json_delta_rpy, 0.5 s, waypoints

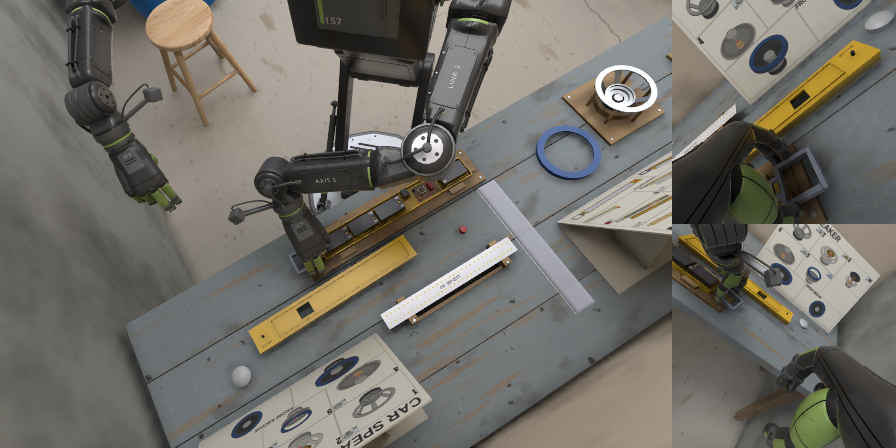R 460 -333 156, 0 0 -100, 71 70 0, 42, tips 15 18 124, 23 75 125, 6 75 125, -10 41 66, -21 39 60. L 494 -30 27, -1 1 -100, -71 -70 0, 45, tips 13 -16 124, 24 -76 125, 6 -77 125, -10 -43 56, -22 -42 51. Base. Camera 743 180 951, -34 -17 -93, -25 96 -8

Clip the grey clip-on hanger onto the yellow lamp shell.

{"right": {"position": {"x": 2.0, "y": -0.1, "z": -0.8}, "rotation": {"roll": -0.1, "pitch": 0.1, "yaw": 0.0}, "thumb": {"thumb_x": -0.1, "thumb_y": 0.1, "thumb_z": 0.0}, "index": {"index_x": 0.0, "index_y": -0.1, "index_z": 0.0}, "middle": {"middle_x": 0.0, "middle_y": 0.1, "middle_z": 0.0}, "ring": {"ring_x": 0.0, "ring_y": 0.1, "ring_z": 0.2}, "little": {"little_x": 0.3, "little_y": 0.0, "little_z": 0.0}}, "left": {"position": {"x": -0.7, "y": 0.0, "z": 4.0}, "rotation": {"roll": 0.1, "pitch": 0.5, "yaw": -0.1}, "grip": 0.32, "thumb": {"thumb_x": 4.5, "thumb_y": -42.2, "thumb_z": -14.6}, "index": {"index_x": -2.1, "index_y": 21.2, "index_z": -4.8}, "middle": {"middle_x": -0.8, "middle_y": 21.7, "middle_z": -6.6}, "ring": {"ring_x": -0.1, "ring_y": -0.2, "ring_z": -0.1}, "little": {"little_x": 0.5, "little_y": 0.4, "little_z": 0.3}}}
